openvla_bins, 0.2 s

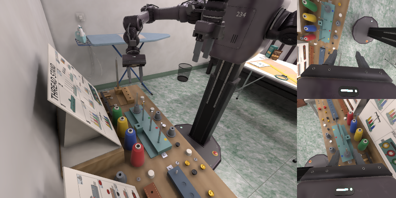R -62 -91 688, 10 99 -7, -97 9 -23, 43. L 200 -162 542, -7 80 60, 76 -35 55, 60. Base. Camera 539, 7 -80 -60

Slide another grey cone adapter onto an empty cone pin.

128 127 129 128 128 128 100 128 127 128 128 128 128 138 135 136 117
